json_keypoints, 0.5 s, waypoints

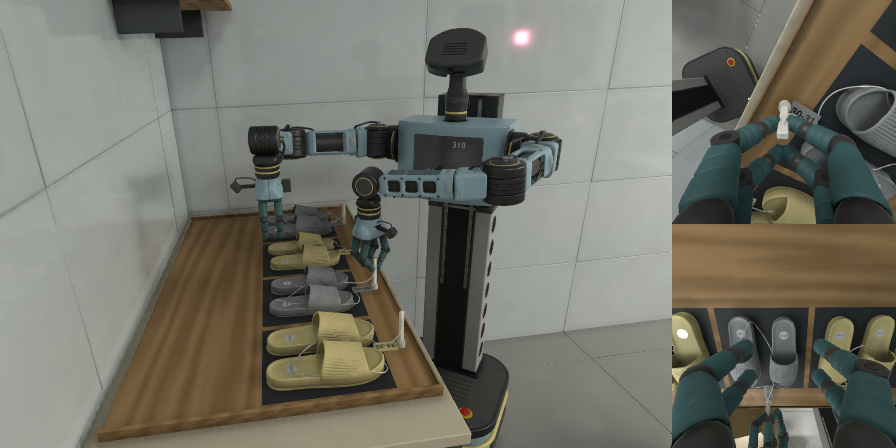R 533 -310 186, 0 0 -100, -78 -63 0, 62, tips 19 -39 131, 19 39 131, -19 39 131, -19 -39 131. L 407 -101 77, -2 0 -100, 93 -36 -2, 3, tips 19 9 130, 19 -10 130, -19 -5 131, -19 4 132. Base. Camera 1342 364 599, -80 -48 -37, -51 86 -3
{"right": {"points": [533.8, -310.0, 306.3, 565.1, -284.4, 186.2, 501.8, -335.9, 186.4], "thumb": [18.8, -39.3, 130.5], "index": [18.6, 38.6, 130.8], "middle": [-18.6, 39.3, 131.2], "ring": [-18.6, -39.4, 131.1]}, "left": {"points": [409.9, -100.7, 196.6, 418.0, -105.3, 76.4, 396.4, -96.9, 76.9], "thumb": [18.5, 9.1, 129.6], "index": [18.6, -10.3, 130.4], "middle": [-18.6, -4.9, 131.4], "ring": [-18.6, 4.5, 131.8]}, "base": [0.0, 0.0, 0.000]}

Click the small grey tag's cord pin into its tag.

{"right": {"points": [533.7, -309.9, 306.3, 565.2, -284.2, 186.2, 501.5, -336.0, 186.4], "thumb": [18.8, -39.0, 130.5], "index": [18.6, 38.8, 130.8], "middle": [-18.6, 39.0, 131.2], "ring": [-18.6, -39.1, 131.1]}, "left": {"points": [409.3, -100.2, 193.0, 415.9, -104.2, 72.8, 397.3, -97.0, 73.2], "thumb": [18.5, -8.4, 119.5], "index": [18.6, 19.4, 111.5], "middle": [-18.6, 25.1, 108.9], "ring": [-18.6, -25.5, 109.3]}}
